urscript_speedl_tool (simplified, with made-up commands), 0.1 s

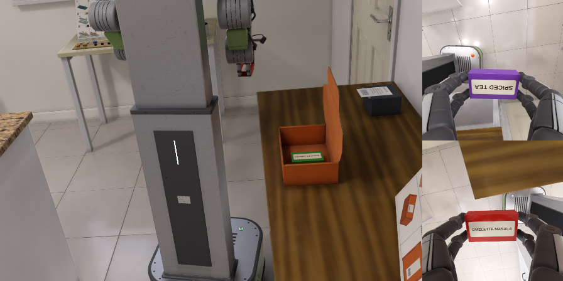R 72 715 1871, 0 100 0, -22 0 -98, 85, tips 19 -52 147, 18 49 147, -18 49 147, -18 -51 147. L -251 713 1943, 0 100 0, 21 0 98, 80, tips 19 50 147, 18 -46 147, -18 -46 146, -18 49 146. Base. Camera 849, -5 49 87, 99 11 0

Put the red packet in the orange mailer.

right: speedl(in_tool([0.000, 0.000, 0.000, 0.00, 0.00, 0.00]), a=5)
right: rq_move(114)
right: set_thumb([0.000, 0.000, 0.000])
right: set_index([0.000, 0.000, 0.000])
right: set_middle([0.000, 0.000, 0.000])
right: set_ring([0.000, 0.000, 0.000])
left: speedl(in_tool([0.000, 0.000, 0.000, 0.00, 0.00, 0.00]), a=5)
left: rq_move(123)
left: set_thumb([0.000, 0.000, 0.000])
left: set_index([0.000, 0.000, 0.000])
left: set_middle([0.000, 0.000, 0.000])
left: set_ring([0.000, 0.000, 0.000])
set_base([-0.116, 0.058, -0.57])
